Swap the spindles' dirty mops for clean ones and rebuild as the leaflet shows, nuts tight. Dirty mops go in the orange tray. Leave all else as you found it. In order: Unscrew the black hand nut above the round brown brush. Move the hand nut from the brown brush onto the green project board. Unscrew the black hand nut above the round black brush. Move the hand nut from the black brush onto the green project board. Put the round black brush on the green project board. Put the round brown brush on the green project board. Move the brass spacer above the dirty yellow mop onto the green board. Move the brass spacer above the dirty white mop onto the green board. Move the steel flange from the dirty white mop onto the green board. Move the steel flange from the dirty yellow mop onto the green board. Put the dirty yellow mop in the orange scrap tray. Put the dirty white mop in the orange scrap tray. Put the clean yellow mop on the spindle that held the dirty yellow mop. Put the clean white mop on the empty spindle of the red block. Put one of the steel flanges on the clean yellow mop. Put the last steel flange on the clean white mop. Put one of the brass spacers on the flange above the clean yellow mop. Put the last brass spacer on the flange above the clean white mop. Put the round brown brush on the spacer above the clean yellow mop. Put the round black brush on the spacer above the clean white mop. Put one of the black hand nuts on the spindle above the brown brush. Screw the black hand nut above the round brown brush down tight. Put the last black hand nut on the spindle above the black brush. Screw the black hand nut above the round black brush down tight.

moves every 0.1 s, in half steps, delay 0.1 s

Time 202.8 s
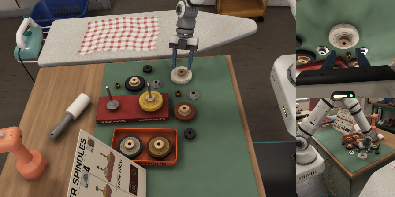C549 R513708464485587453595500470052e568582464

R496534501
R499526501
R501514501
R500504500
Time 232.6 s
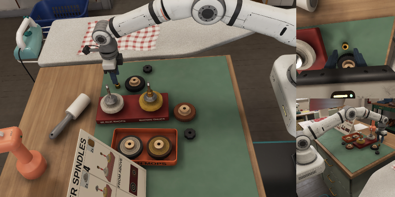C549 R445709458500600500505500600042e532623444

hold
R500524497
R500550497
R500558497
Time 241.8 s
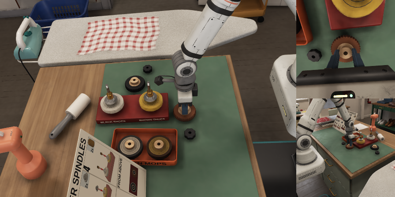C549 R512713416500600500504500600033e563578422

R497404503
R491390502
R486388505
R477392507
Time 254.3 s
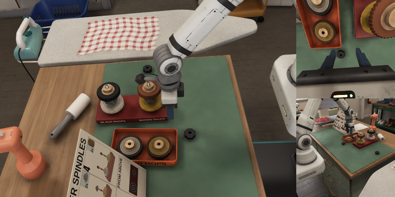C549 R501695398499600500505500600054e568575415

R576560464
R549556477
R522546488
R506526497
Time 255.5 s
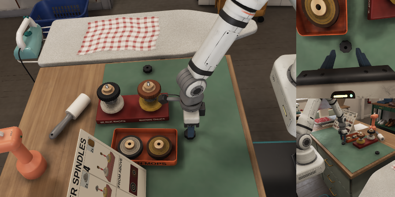C549 R514710391500600500505500600054e567577409

R500552500
R501536499
hold
R500504500
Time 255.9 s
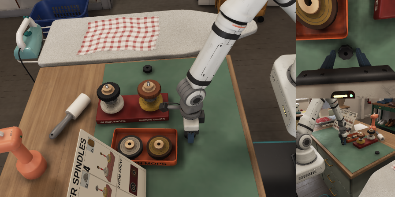C549 R514720391500600500505500600054e561583407

hold
hold
hold
R501498501500498500460
R500498500500498500460
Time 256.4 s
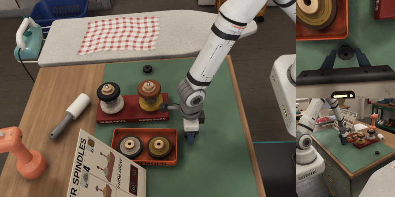C549 R514720391500600500505500600054e561583407

R500500500500500500460
R501500499500502500460
hold
hold
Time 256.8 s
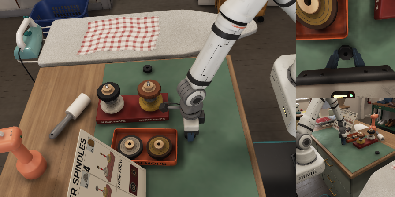C549 R514720391500600500505500600036e561583407

R500496500
R500472500
R499444501499496499500
R495422507500488500500
R489416512500474500500
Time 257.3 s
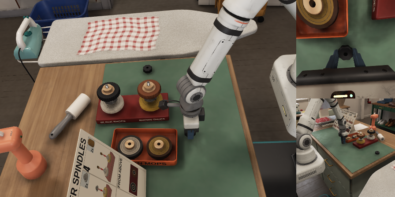C549 R514715391500600500504500600036e564580408

R479426522500442500500
R470440530501412499500
R464448535501396499500
R463448536501392499500
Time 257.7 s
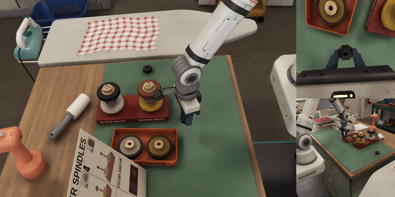C549 R510699395500600500465500594036e572573413

R464450538500392500500
R464450538501394501500
R461450538501394501500
R461450538501392499500
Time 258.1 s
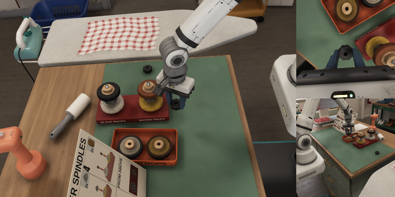C549 R502689403500600500410500543036e573572418

R461456540501392499500
R460462542500392500500
R458472543500394500500
R455482543501394501500
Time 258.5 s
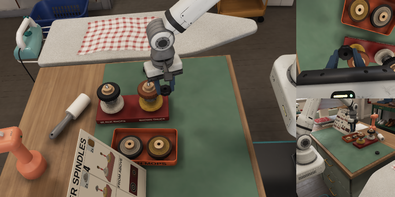C549 R494680411500600500406500467036e572572422

R452492546501392501500
R452500546500396500500
R462508539500416500500
R472512528500442500500
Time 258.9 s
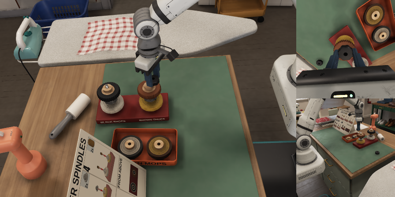C549 R484677421500600500455500411036e567576426

R485508513501470501500
hold
hold
R503498500500500500500
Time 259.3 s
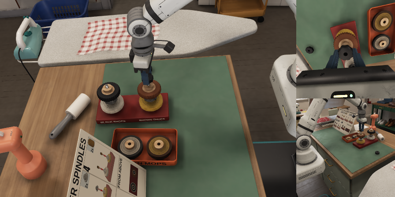C549 R480679425500600500480500402036e563578427

hold
R500502500
R500508500
R499516499
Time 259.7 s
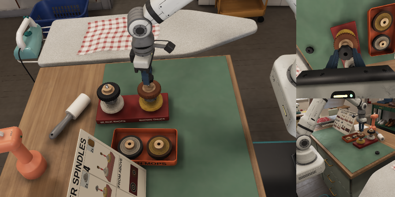C549 R481679425500600500480500402036e563578427

R500522500
R500520500
R501512499
hold
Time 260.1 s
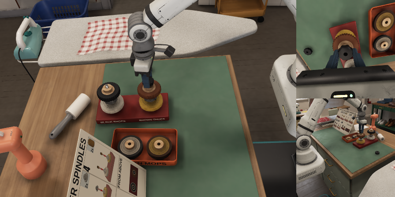C549 R481683424500600500480500402036e562579427

hold
R500504500500550500500
R500504500500600500500
R500504500500622500500
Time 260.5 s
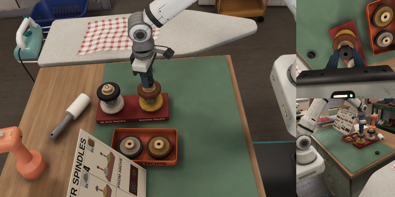C549 R481683424500600500459500409036e562579427

R500504500500624500500
R500504500500626500500
R501504501500626500500
R501504501500626500500
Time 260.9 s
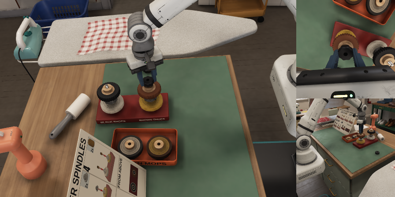C549 R481683424500600500403500475036e562579427

R501504501501626501500
R501504501501626501500
R501504501501626501500
R501504501501626501500
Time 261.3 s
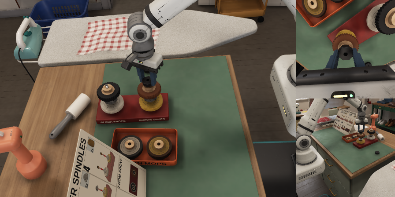C549 R481683424501600500420501560036e562579427

R503504500501626501500
R501504499501626501500
R501504499501626501500
R501504499501626501500
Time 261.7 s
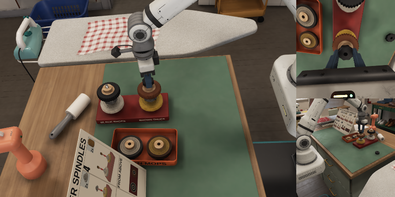C549 R481683424501600500497500600036e562579427

R501504499501626501500
R501504499501626501500
R501504499501626501500
R501504499501624501500
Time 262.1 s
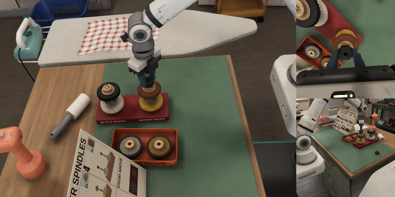C549 R481683424500600500576500565036e562579427

R501504499500624500500
R501504499500626500500
R500504500501626501500
R500504500500626500500
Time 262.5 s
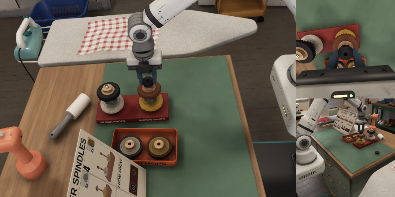C549 R481683424500600500600500493036e562579427

R500504500500626500500
R500504500501626501500
R500504500501618501500
R500504500501576501500
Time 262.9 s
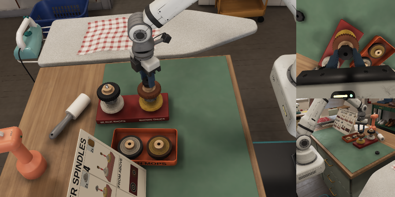C549 R481683424500600500547499412036e561579427

R500504500501532501500
hold
hold
R500504500500500500511
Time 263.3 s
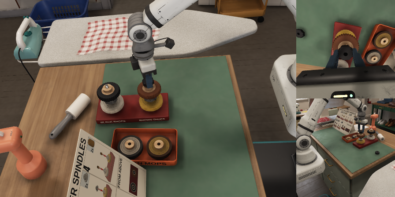C549 R481683424500600500525500403036e561579427

hold
hold
R500504500
R500500500501492501500
R501498499501454501500
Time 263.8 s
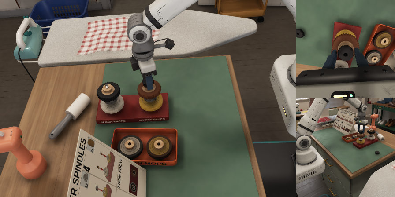C549 R480684424500600500526499403047e561580427

R501498499500410500500
R500498500500388500500
R499498501500384500500
R500498500501382499500
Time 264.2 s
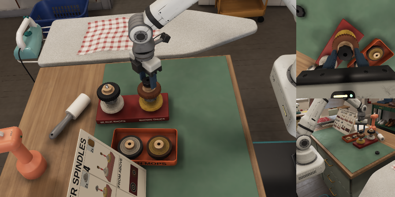C549 R481684424500600500571500430047e562579427

R500500500501382499500
R500500500500384500500
R501500501499384499500
R501498501500382500500
